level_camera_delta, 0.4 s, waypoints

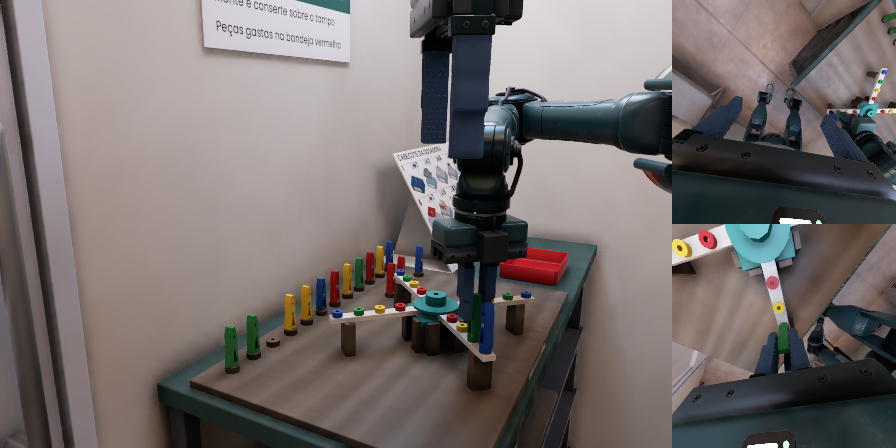R 180 271 652, 0 100 0, 97 0 22, 15. L 82 26 397, 0 100 0, 1 0 100, 110. Base. Camera 387, 0 23 97, 100 1 0

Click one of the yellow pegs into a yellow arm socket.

R500498500500500500513 L500499500 B500500500
